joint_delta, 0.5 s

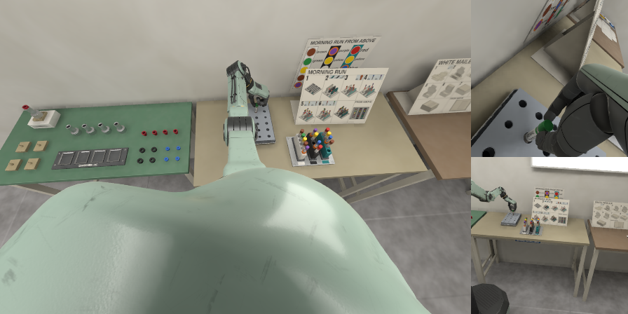R joints -27 50 40 -37 -87 86, 763 217 109, 0 0 -100, 54 -84 0, 6, tips 19 38 148, 21 75 150, 8 52 90, -13 48 80. Torso joints 745. Base. Camera 86 27 853, 39 19 -90, 44 -90 0

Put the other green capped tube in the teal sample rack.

R500498516500490492495t500504500i501496500m500500495r500500497
